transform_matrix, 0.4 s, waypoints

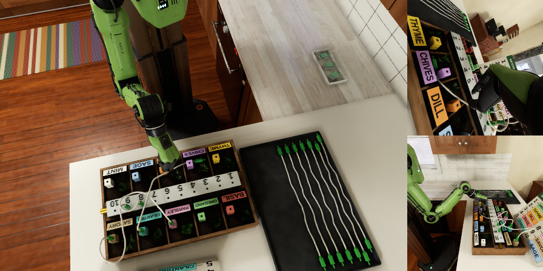R 529 -248 1080, 10 -39 -92, 97 25 0, 9, tips 14 29 124, 17 62 128, 6 44 74, -10 40 66. Base. Camera 862 -262 1934, -39 19 -90, 49 87 -2
matrix: -0.228 0.968 0.105 0.529 0.887 0.250 -0.388 -0.248 -0.402 0.004 -0.916 1.080; gripper: 0.009; thumb: 0.014 0.029 0.124; index: 0.017 0.062 0.128; middle: 0.006 0.044 0.074; ring: -0.010 0.040 0.066
base: 0.000 0.000 0.000

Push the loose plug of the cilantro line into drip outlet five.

matrix: -0.238 0.963 0.129 0.536 0.842 0.271 -0.466 -0.287 -0.484 -0.002 -0.875 1.028; thumb: 0.015 0.031 0.125; index: 0.016 0.064 0.125
